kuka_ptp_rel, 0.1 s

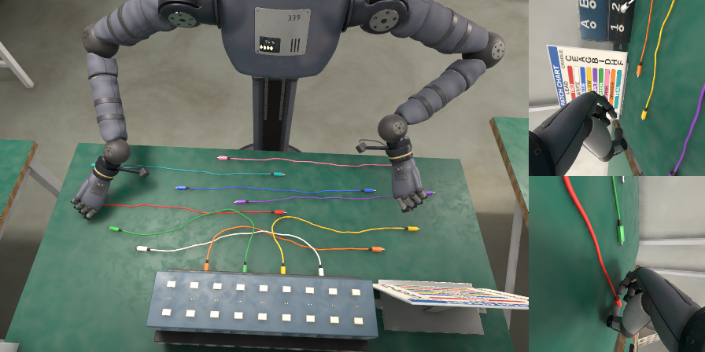R joints -25 56 -10 98 -17 -48 40, 376 -575 801, -1 -70 -72, 100 -1 0, 10, tips 17 29 106, 18 64 107, 7 43 74, -10 41 66, -21 39 60. L joints -7 70 -38 132 -15 -73 40, 386 389 909, 20 67 -72, -96 28 0, 9, tips 18 -30 106, 17 -65 108, 7 -43 74, -10 -41 66, -21 -39 60. Torso joints 786. Base. Camera 791 -37 1760, -49 1 -87, -2 100 2

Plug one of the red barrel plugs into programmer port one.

R: GRIP(10.5)
